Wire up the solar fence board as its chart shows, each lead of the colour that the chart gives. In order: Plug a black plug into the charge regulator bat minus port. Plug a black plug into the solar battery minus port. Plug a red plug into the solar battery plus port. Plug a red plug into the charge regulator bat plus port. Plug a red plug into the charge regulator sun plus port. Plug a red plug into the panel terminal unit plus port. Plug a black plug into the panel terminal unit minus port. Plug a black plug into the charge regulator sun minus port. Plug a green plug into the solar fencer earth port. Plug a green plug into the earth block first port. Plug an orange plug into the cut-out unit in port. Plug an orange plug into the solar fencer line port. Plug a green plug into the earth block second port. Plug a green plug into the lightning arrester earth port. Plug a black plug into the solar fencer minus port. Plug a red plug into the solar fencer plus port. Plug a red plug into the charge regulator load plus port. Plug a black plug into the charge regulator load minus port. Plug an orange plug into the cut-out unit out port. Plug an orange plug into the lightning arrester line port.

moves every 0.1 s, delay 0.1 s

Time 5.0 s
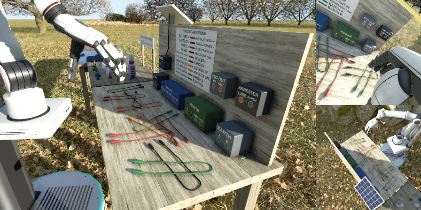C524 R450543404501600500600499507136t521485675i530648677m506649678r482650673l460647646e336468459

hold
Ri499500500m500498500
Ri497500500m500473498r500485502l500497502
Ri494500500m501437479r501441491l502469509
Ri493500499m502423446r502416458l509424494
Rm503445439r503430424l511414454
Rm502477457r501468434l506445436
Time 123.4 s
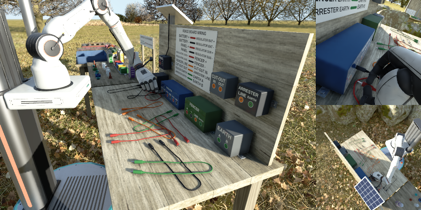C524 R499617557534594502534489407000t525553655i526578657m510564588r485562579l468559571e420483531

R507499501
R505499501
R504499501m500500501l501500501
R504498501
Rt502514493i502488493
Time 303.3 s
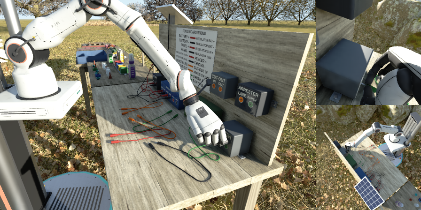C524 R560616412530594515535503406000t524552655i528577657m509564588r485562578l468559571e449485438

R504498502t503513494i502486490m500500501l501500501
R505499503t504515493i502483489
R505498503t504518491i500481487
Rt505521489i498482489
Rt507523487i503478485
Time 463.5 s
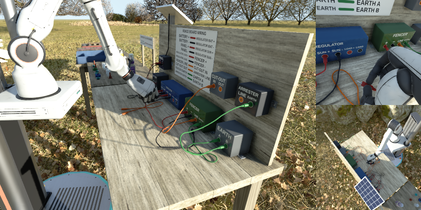C524 R489609504510592538592506462000t525553655i526578657m509565588r486561579l468560572e415455468

R509504507501517502500
R509504506501517502500
R509504506501517502500
R509505506502517501500
R509505505502518501500
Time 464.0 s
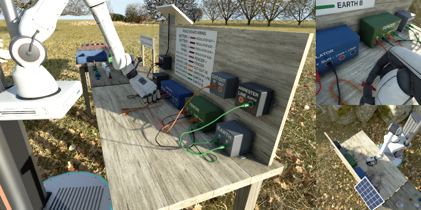C524 R495611508518591536575511435000t525553655i526578657m509565588r486561579l468560572e416459476

R508504505502518502500
R508504505502518502500
R508504504502518501500
R508504503502518501500
R508504504502518501500
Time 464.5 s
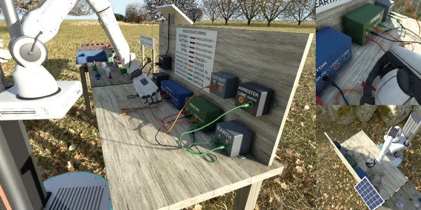C524 R500614511527590533549516414000t525553655i526578657m509565588r486561579l468560572e420465483

R506503503502514500500
R504502502501510500500
R502500500501506500500
R500499500t503522488i504481488
Rt503518490i503484490
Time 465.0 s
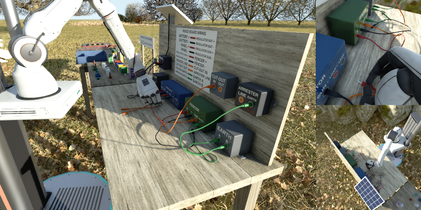C524 R503616512534590528527519406000t525553655i526578657m509565588r486561579l468560572e422469487

Rt502513493i502488494m500500499r499501499l500500499
Rt502511494i500489494l501500500
hold
R499499498i501490494m500500501
Rr500499500
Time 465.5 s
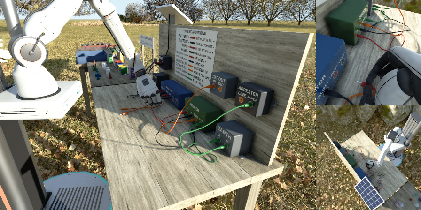C524 R503616512534590528527519406000t525553655i526578657m509565587r485562578l468560571e422469487

hold
R500498499
hold
hold
R499499499
hold
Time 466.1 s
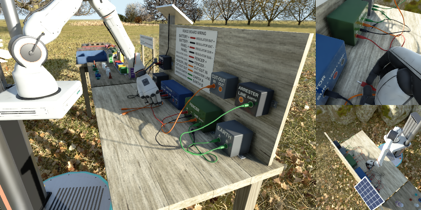C524 R504616512534590528527519406000t525553655i526578657m509565588r485561579l468560571e422469486

hold
hold
hold
R506499500499497503500
R514498502498493505500
R518498502498492506500t502513493i502489493
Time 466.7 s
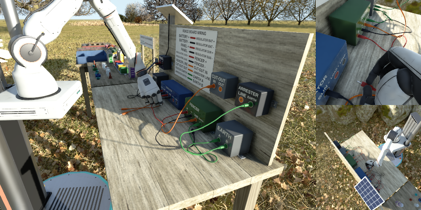C524 R505616512531591528530519406000t525553655i526578657m509565588r485561579l468560571e423469486

R517499503498493506500t502512494i502490494
R517499504
R517498506
R514499505500500500500
R511499503
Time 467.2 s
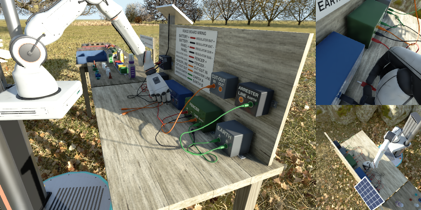C524 R515616515521594528536519409000t525553655i526578657m509565588r485561579l468560571e428473485

R507498502
R505499502
R504499502
R503499500500500499500
R502498500
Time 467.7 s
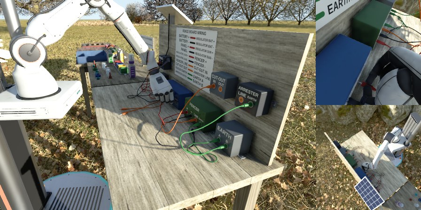C524 R518616516521594528536519409000t525553655i526578657m509565588r485561579l468560571e430476486

Rt503514493i503487493
Rt503517491i503485491
Rt504519489i504483489
Rt504520489i503481489
Ri504482489
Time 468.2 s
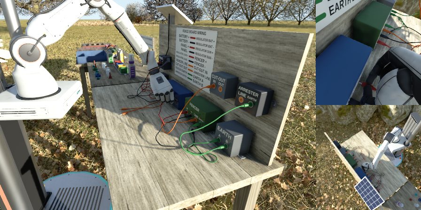C524 R519616517522594528536519409000t525553654i526578657m509565589r485561579l468560571e430476486

R500499500501501500500t504523487i504480487
R501499501t505525485i505477485
R502499500500501500500
R504498501
R505499501
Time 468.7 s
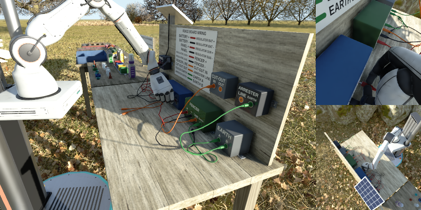C524 R519616517522593528536519408000t525553655i526578657m509565589r485561579l468560571e430477486

R505499501
R507498502
hold
hold
hold
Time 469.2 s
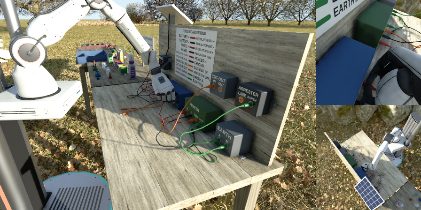C524 R521616518522594528535519408000t525553655i526578657m509565589r485561579l468560571e431478487

hold
R503498500
R504498501
R505498501
R506498501
hold
Rt503524486i505477484
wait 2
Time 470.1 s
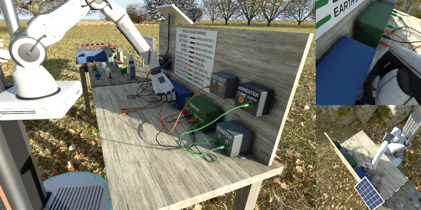C524 R521616518522594528535519408000t524553654i526578657m509565589r485561579l468560571e431478487

hold
R503499501
R500499500
R498499500
R496499499
hold
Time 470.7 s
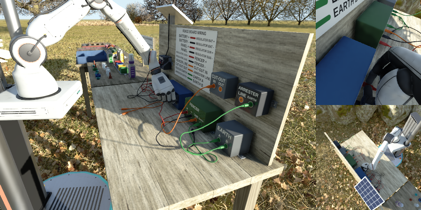C524 R521616518522593528535519408000t524553654i526578657m509565589r485561579l468560571e431478487

R497499498500500500500t503520488i504480487r500501500
Rt502519489i503481488
Rt503522487i504479486
Rt502521488i503480487
R500499500t500509496i500490495
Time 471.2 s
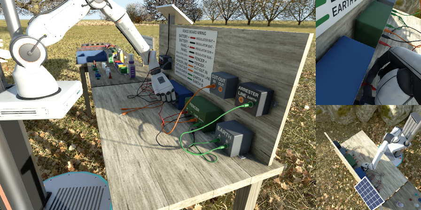C524 R521616518522593528535519408000t525553655i527578657m509565589r486562579l469560572e431478487

R501499501t500499500i499500500l499500500
R501499501i499501500l499500500
Rt500498500i500502500l501500500
Rt500497500i500502500l501500500
Rt500495500i500505500m500500501r500499501l501500501
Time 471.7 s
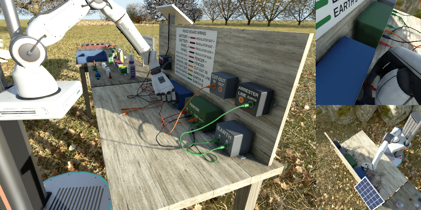C524 R521616518522593528535519408000t525551655i526580657m509565589r486562579l468560571e431478487

Rt500493500i499509499m500499507r500497506l501497504
Rt500496500i499509499m500497510r500496508l502497508
Ri499504500m500497511r500498505l501498505
Rm500499509r500496505l502497505
Rm500500506r500498505l501498504
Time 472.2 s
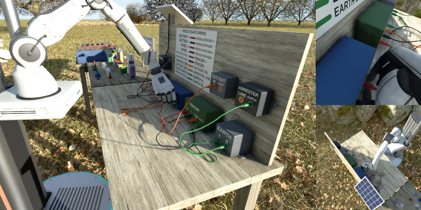C524 R521616518522593528535519408009t525545655i525589656m509561600r486558586l469557578e431478487

R499498499i500499500r500498504
R496491497m500500502r500500503l500500502
R492482495r500501502l500501502
R484473489500500502500r500501502
R477467481500500504500r500501502l501501502
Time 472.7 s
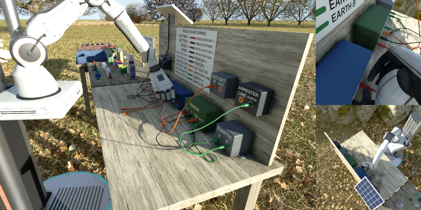C524 R519611517522593528535519408009t525545655i525589657m509561605r486556592l469555583e429475485

R474469471501501504500
R473475463
R475481457499501502500
R478483454499502501500
R482486453499502500500
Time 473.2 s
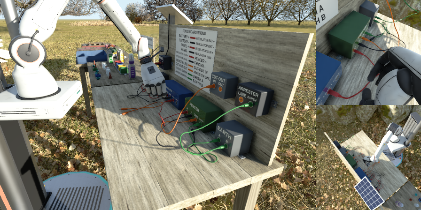C524 R505597499519594528533521408009t525545655i525589657m509561605r486557594l470555585e417458473

R484489451498502499500
R487491450498502498500
R489493448498502498500
R493495449497503498500
R495498448497503497500
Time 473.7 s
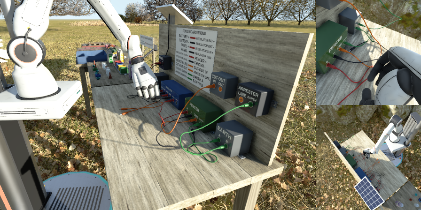C524 R498592472523594526531518407009t525545655i525589657m509561605r486557594l470555585e407449460

R498500449497503497500
R501502449497503497500
R505504449497503496500
R508507451497503496500
R511511452497504496500
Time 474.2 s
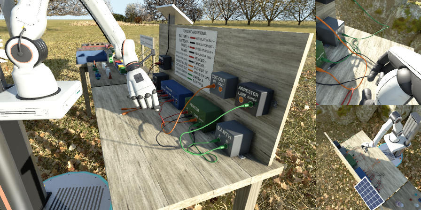C524 R499593444529593521528513405009t525545655i525589657m509561605r486557594l470555585e406447451

R514515453496504496500
R518517456496504496500
R520520459496504495500
R522524462496505495500
R525526465496505495500
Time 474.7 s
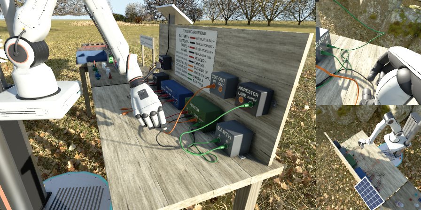C524 R508603419536592514523506403009t525545655i525589657m509561605r486557594l470555585e419453444

R522522473496504496500
R516517482496503497500
R509509491497502497500
R503503497
hold
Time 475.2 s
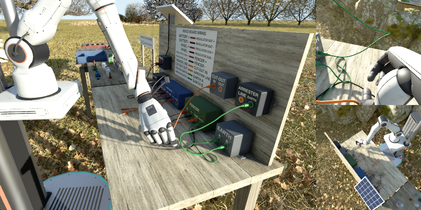C524 R516613408541591508518500402009t525545655i525589657m509561605r486557594l470555585e433464439

hold
hold
hold
R500499500
hold
hold
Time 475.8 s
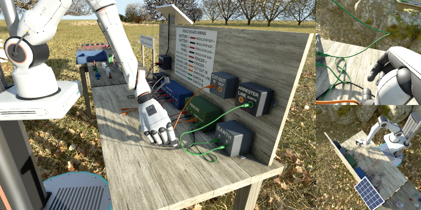C524 R517613408542591507518500402009t525545655i525589657m509561605r486557594l470555585e433464439

R509504499500501500500
R520509498500503500500
R525515498500504500500
R523519498500503500500
R514518499500502500500
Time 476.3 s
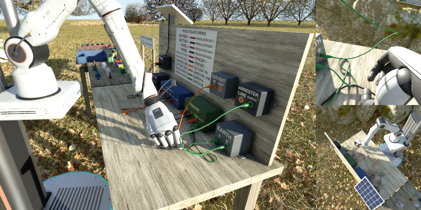C524 R524617407541591506514500401009t525545655i525589657m509561605r486557594l470555585e438470440

R505514500
R500509500
R499505500
R499502500
hold
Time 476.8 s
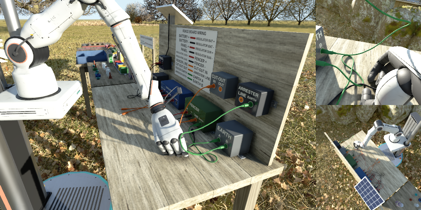C524 R528624407542591505512500401008t525545654i525588656m509561605r486557594l470555585e444476440

Rt499500500
hold
Rt500502500i500498500
Rt499504500i500496500
hold
Rt499503501i500496501
Rt500502501i501496501
Rt500503500i501496500
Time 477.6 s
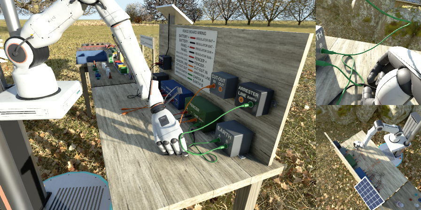C524 R528624407542591505512500401002t525549654i525584657m509561605r486557594l470555585e444477440

Rt500503500i501495500
Rt499503500i500495500
Rt499503500i500495500
Rt499503500i500495500
Rt499503501i500495500
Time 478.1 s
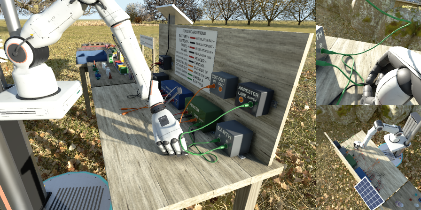C524 R528624407542591505512500401000t525552654i526577657m509561605r486557594l470555585e444477440

Rt499504501
Ri501495499
Rt500504498i501495497
Rt501513493i503486491m500500497r500501497l500500497
Rt503522487i505478485m500499495r500500496l501500496
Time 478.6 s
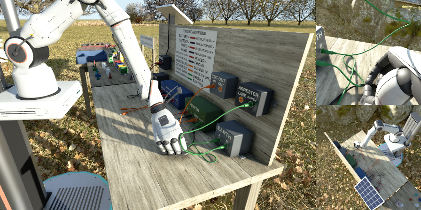C524 R528624407542591505512500401000t525554655i527574657m509561605r486557594l470555585e444476440

Rt503525486i505476484r500500496
Rm500500495r500500496l501501496
Rt503524487m500500495r500500496
Rr500501496l501501497
Rm500500496r500501496l500501497
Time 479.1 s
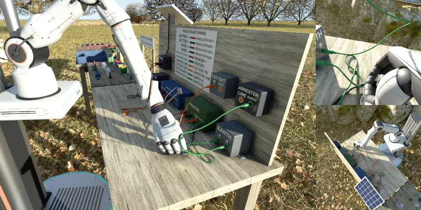C524 R528624407542591505512500401000t526556653i527571655m510561597r486557587l470557578e444477440

R498500499m500500496r500501496l500501497
R496500499m500500496r499501496l500501497
R493500498m500501497r499501496l500501497
R489499497m500501497
R485498497500501500500m500502498r500502498l500501498
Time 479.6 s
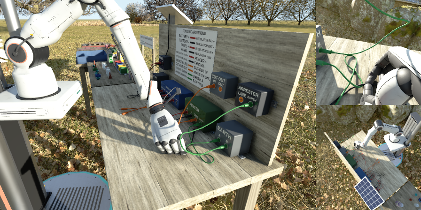C524 R527624406541591505513500401000t525556653i527571655m510562591r486559581l469558573e444476439

R480496495l500501499
R477495493500501499500t502520490i504482488m499502498r500502499l500501499
R470495492500502500500t502516492i503485491m500501497r499502498l500501498
R466495492500502500500t501512495i502489494m500501497
R462496493t501511495i502490494m500501499l500500499
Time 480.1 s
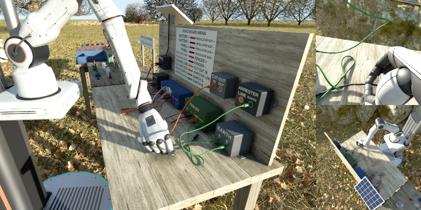C524 R514622403542591504510500400000t525556654i527571656m509564587r486561579l469560571e440471438

R462497495500502500500t501514493i502487492m500500501l500500501
R461498498t501517492i502485490
R462499501500502500500t501519490i502483488r500500501
R461500502t502521488i503481486m500500501l501499501
R461500503500502501500t503524487i505479485
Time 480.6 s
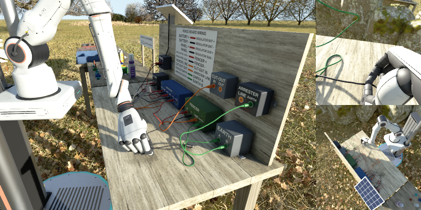C524 R493621402543590503507500400000t525556654i527571656m509564588r485561579l468560572e434465437

R461500503t503525486i505478484
R463500503500502500500t503522488i505480486
R469500502t503524486i505478484
R477500501
R485501499
